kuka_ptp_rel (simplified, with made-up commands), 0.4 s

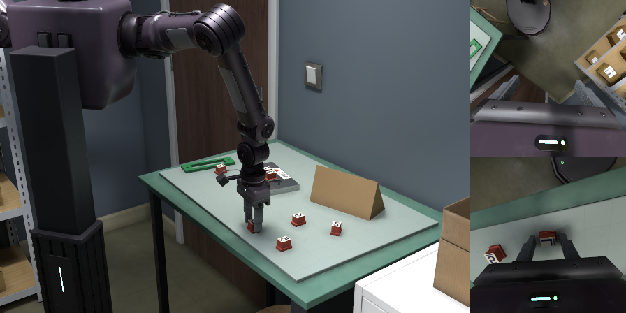R joints 68 130 -136 114 -26 -7 110, 19 -503 37, 0 1 -100, 73 68 1, 48. L joints -9 135 30 129 -69 43 153, 364 253 408, 0 0 -100, 0 100 0, 110. Torso joints 920. Base. Camera -1292 -891 797, 88 29 -38, 31 -95 -2

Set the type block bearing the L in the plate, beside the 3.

R: PTP_REL {A1 -0.07, A2 0.10, A3 0.05, A4 0.29, A5 0.15, A6 -0.50, A7 0.00}
R: GRIP(9.2)
